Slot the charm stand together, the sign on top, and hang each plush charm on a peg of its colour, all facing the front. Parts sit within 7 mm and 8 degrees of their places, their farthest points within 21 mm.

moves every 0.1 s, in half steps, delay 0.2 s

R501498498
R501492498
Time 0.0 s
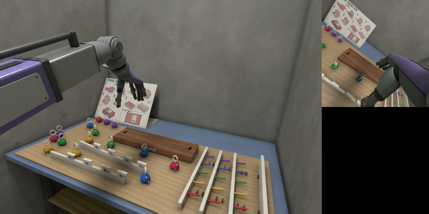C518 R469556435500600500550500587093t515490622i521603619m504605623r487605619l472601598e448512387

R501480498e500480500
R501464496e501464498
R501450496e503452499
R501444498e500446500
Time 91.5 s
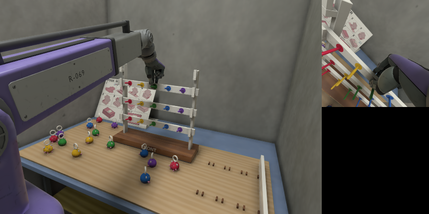C518 R492547475510599497535499594008t516536622i523559622m506557623r492528564l483531556e473502426

Rt500499500i500501500m500501500r500501500l500500501
hold
Rt500495500i500506500m500505500l500500501
Rt500493500i500507500m500508500r500500505l500499505
Rt499494500r499501509l500500509
Rt499498500l500500506
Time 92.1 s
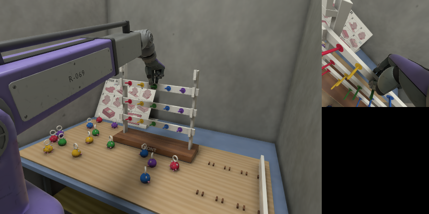C518 R492547475510599497535499594013t516533622i523562623m507560623r493528564l483531556e473502426

Ri500500501l500502508
Rr500501503
R501488498i500499500r500501503l500501503
R499472497r500501503l500501502
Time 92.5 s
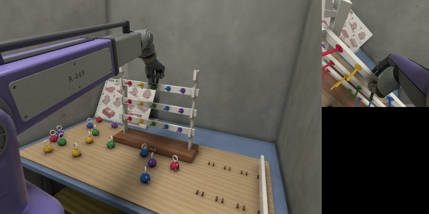C518 R492547475510599497535499594025t515528622i523568623m507567623r492529573l483531564e473502426

R502456488499498497500l500501502
R507442473498494493500r500501502l500501504
R522450450496486488500l500500502
R537474424491478482500l500500502
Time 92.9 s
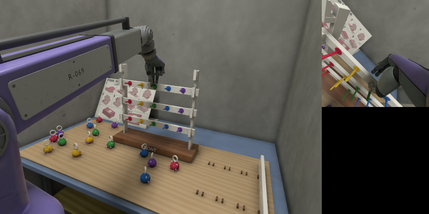C518 R492541474511599497534499594024t515528622i523567623m507567623r492531577l482532568e473495424

R551498410488474479500
R558508408488472479500
R563516412490470481500
R566522415489470483500
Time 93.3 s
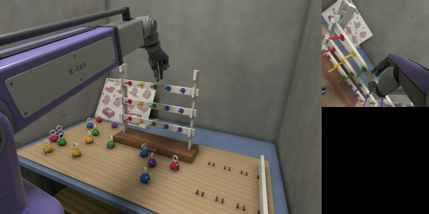C518 R499537461523597494521501598024t515528622i523567623m507567623r492531578l482532570e477493413

R567530420488470487500
R569534425487470489500
R572540428486468491500
R573544430486468491500
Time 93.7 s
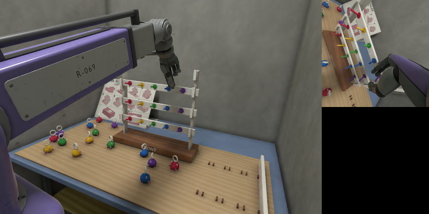C518 R515542441537593493497508600024t515528622i523567623m507567623r492531578l482532570e490499395

R574548435487470493500
R575552437487472495500
R576554442486472497500
R574556446485472499500
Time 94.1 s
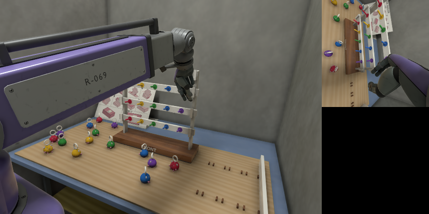C518 R529551429543590494478517596024t515528622i523567623m507567623r492531579l482532570e502504387

R576556448485472499500
R575560450485472499500
R575562455485472501500
R575564456484472503500
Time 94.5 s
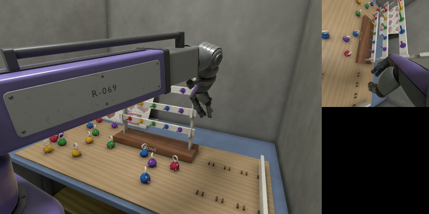C518 R545563417545589494459526587024t515528622i523567623m507567623r492531579l482532570e519512380

R574564458484474503500
R573566460486474504500
R575566463485476505500
R576568465483476505500
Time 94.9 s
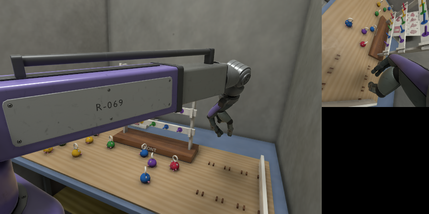C518 R563579407544589494440535572024t515528622i523567623m507567623r492531579l482532570e542525377

R575570467483476505500
R575570467485476505500
R569568472485478505500
R559564476488482504500
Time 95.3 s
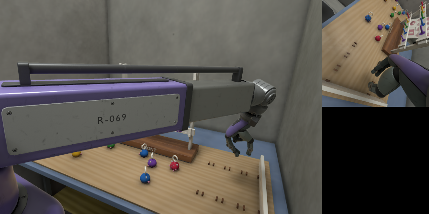C518 R577592400542590492428539557024t515528622i523567623m507567623r492531579l482532570e557534378

R545556482490488503500
R530544487496494501500
R517528493
hold
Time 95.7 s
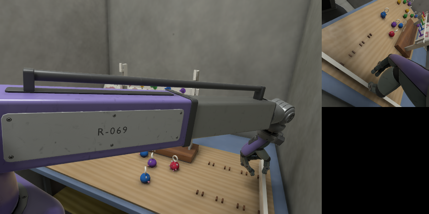C518 R590606395540591490419540543024t515528622i523567623m507567623r492531579l482532570e572546379

R498500499500500500500
hold
hold
hold
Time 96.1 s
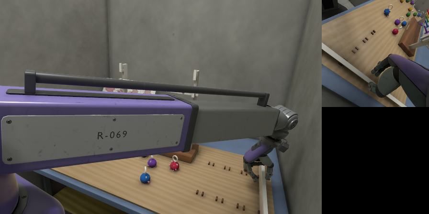C518 R592610394540591490419540542024t515528622i523567623m507567623r492531579l482532570e574549379

hold
hold
R498498499
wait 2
R498498499
hold
R498500499
R505512498
R510524497
R514530496
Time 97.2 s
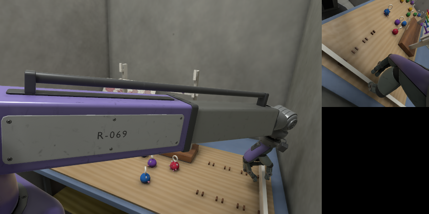C518 R592611394540591490419540542024t515528622i523567623m507567623r492531579l482532570e574550379

R514530496t500502500i500499500m500498500
R510520497t500505500i500496500m500494500
R503508497
R499500497t500505500i500495500m500494500
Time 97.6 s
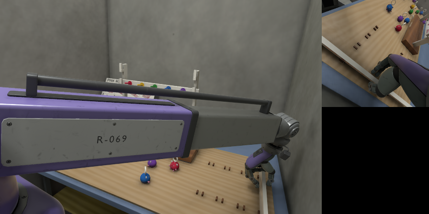C518 R595618394540591490419540542021t515530622i523566623m507565623r492531579l482532570e577556379

Rt500504500i500495499m500494500
Rt500504500i500495499m500494500
Rt500499499m500500499
Rt500503499i500502501m499497499
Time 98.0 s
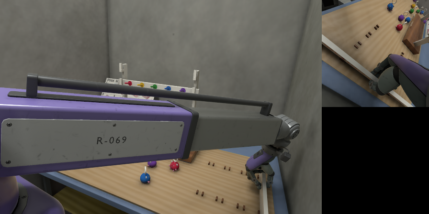C518 R595618394540591490419540542012t515533622i523560622m507560624r492531579l482532570e577556379

Rt501508497i500501500m499494497r500499498l500500499
Rt502514495i499498499m499492497r500499496l501499496
Rt502515495i499495499m500491497l502499496
Rt501513495m499491496r500499496l502499496
Rr500499496l502500496
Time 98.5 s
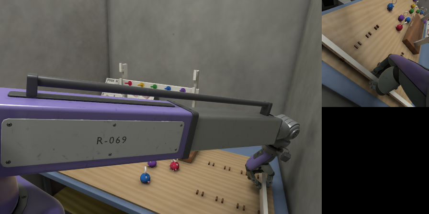C518 R595618394540591490419540542010t515535621i523560622m506560623r492531576l482532568e577556379

Rt501512496m499490496r500499496l501499496
Rr500499496l501499496
Rr500499496l500499496
hold
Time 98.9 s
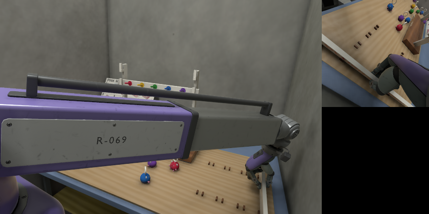C518 R595618394540591490419540542010t515535622i523559622m506559623r492530572l484531563e577556379

Rr500499496l500500498
Rr500499496l500501498
hold
Rr500500496l500501499
R500496500
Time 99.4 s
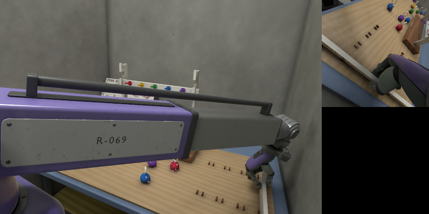C518 R595618394540591490419540542010t515535622i523559622m506559624r492528567l483531558e577556379

R500480500
R498458499
R494428500503502499500
R485410505505506498500t501513496i500496499m499490496r500501498l501500500
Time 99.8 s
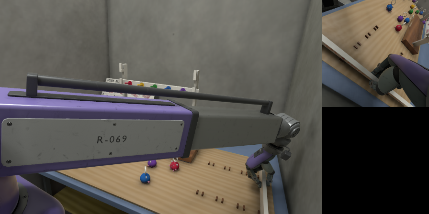C518 R595615394540591490419540542009t515535622i523559622m506559624r492528565l483531557e577555379

R461408520510516497500
R439414536516526497500
R425420544520532497500
R423422545520532497500
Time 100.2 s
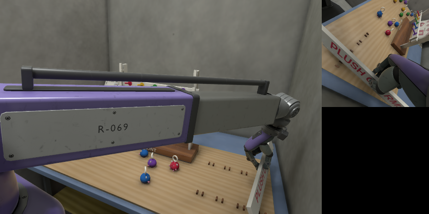C518 R588596398541591492425538554007t516536622i524559622m506557623r493529564l484531556e568537378

R423426545518532498500t499512495i499494498r499500498
R423428543518532498500
R423426545518532498500
R425424545517532500500
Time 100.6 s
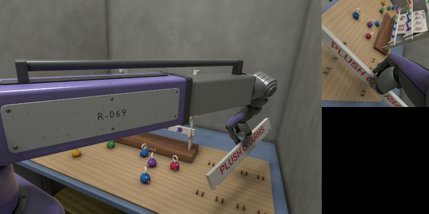C518 R572580408541591494441531575007t516536622i524559622m506557623r492529564l483531556e549525379

R424426547516532502500
R424428547515532501500
R424428547514532503500
R424428547514532503500
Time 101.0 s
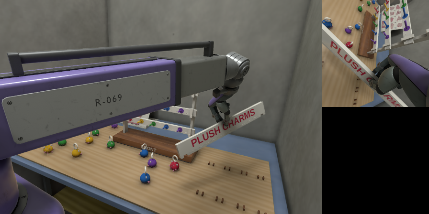C518 R557567418540592495459523588007t515536622i523559622m506557623r492529564l483531556e535516381

R426428548511530504500
R425428550511530504500t498513495i499495499l500500501
R425428550511532506500
R423428549510532508500
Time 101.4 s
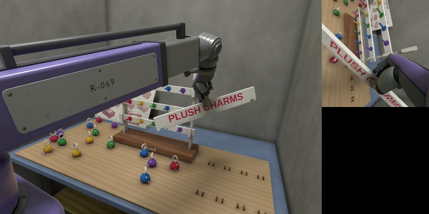C518 R541551428537593494480514597007t515536622i523559622m506557623r492529564l483531556e517506386

R426428548510530508500
R426430548507528509500
R425430550507530511500
R426430552507530511500
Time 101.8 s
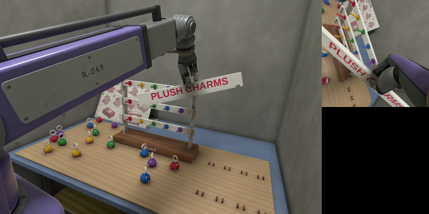C518 R525537439530595493502507600007t515536622i523559622m506557623r492529564l483531556e501494394

R427430551507530511500
R427428551506528513500
R427430551505528515500
R427432551503528516500
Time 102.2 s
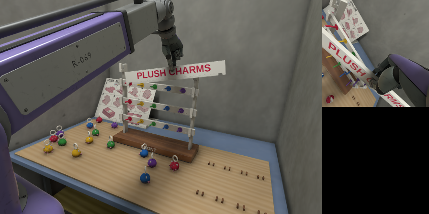C518 R509522451521597491524504597007t514536622i523559622m506557623r492529564l483531556e487482405

R436438549503526516500
R449450548504520514500
R473470548503514510500
R497492545
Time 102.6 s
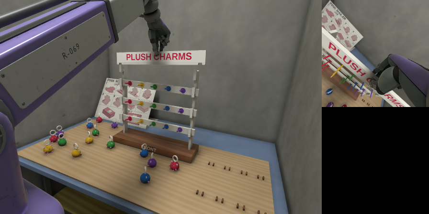C518 R494509462508599490542505591007t514536622i523559622m506557623r492529564l483531556e475469417

R513506541501502503500
R518510538
R520508535
R516508527500500500500
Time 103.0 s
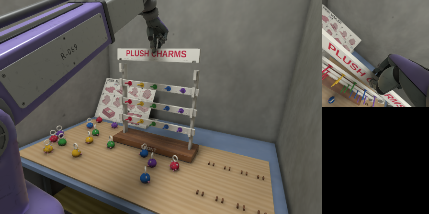C518 R494508473504599491546506589007t514536622i523559622m506557623r492529564l483531556e475466429

R510504514
hold
R501496496
hold
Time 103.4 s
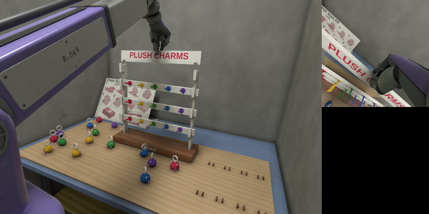C518 R496510478504599491546506589007t514536622i523559622m506557623r492529564l483531556e477467434

hold
hold
hold
R502496494
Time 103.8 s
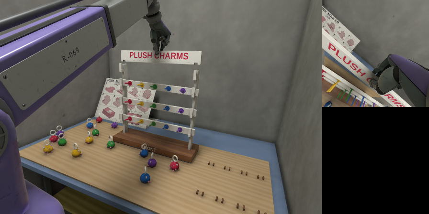C518 R496510478504599491546506589007t514536622i523559622m506557623r492529564l483531556e477467434

hold
R502496494
hold
hold
R500498494503498499500
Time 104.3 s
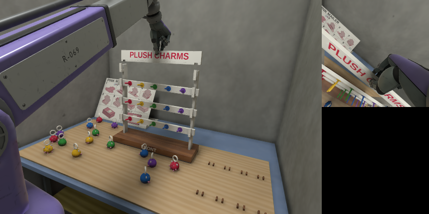C518 R496510477504599491546506589007t514536622i523559622m506557623r492529564l483531556e477467433

R501500492504496499500
R500500489506496500500
R500500489508496501500
R500500489508494501500
R501502490507494498500
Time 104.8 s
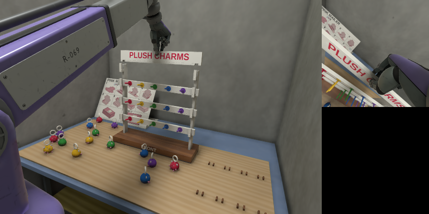C518 R496511476505600494544503590007t514536622i523559622m506557623r492529564l483531556e477469430

R501502490507496498500
R499500491506496500500
hold
hold
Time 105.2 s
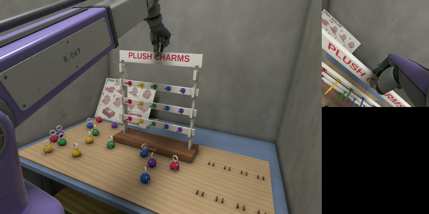C518 R496512475506600500540498591007t514536622i523559622m506557623r492529564l483531556e478471426

hold
hold
hold
R501504496
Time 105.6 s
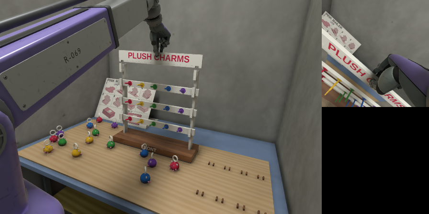C518 R496512475506600500540498592007t514536622i523559622m506557623r492529564l483531556e478471426

R501512498503500499500
R499514496t498512495m500491496
R497510490
R496506488
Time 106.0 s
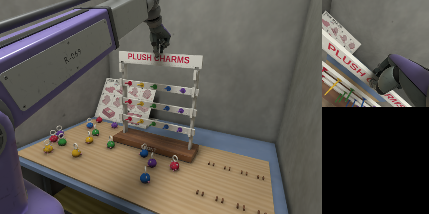C518 R496513475506600501540497592007t514536622i523559622m506557623r492529564l483531556e478473425

R496506488
R498506489
R498504489
R499504491
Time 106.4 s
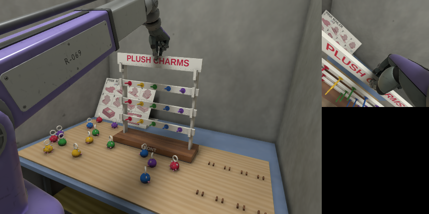C518 R495515474506600501540496592007t513535622i523558622m506557623r492529564l483531556e477475424

R499510496
R503516499
R504520501t502512496
R504520506
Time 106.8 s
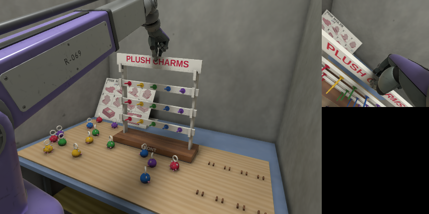C518 R495517472506600502540496592007t512536621i523558622m506557623r492529564l483531556e476476422

R506518508
R504518506
R504516501
Rt503513496
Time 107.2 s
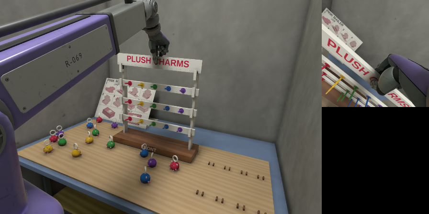C518 R495520474506600501540496592007t512535621i523558622m506557623r492529564l483531556e477479424

hold
R501504498
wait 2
Rt504513496i499495499
hold
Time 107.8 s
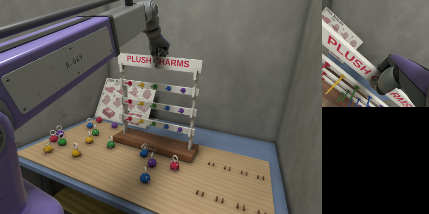C518 R495522474506600501539496592007t513535622i523557622m506557623r492529564l483531556e477481424

hold
R501494496
R501486496500502500500
R501480498
R499480497500502500500
R499480496500504500500
R499482496
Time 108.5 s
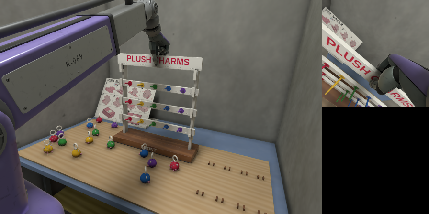C518 R495520474506600501540496591007t514535622i523557622m506557623r492529564l483531556e476478424

Rt504515495i499497499m500492497
R501494498
hold
hold
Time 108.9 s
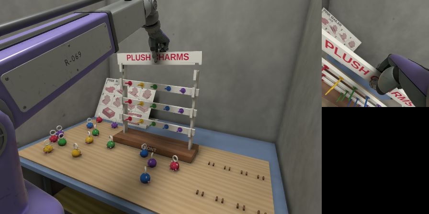C518 R495517474506600501542497591007t514535622i523557622m506557623r492529564l483531556e476477424

hold
R501496496502502501500
R501496496500504500500
R502494494500504500500
R501494496500504500500
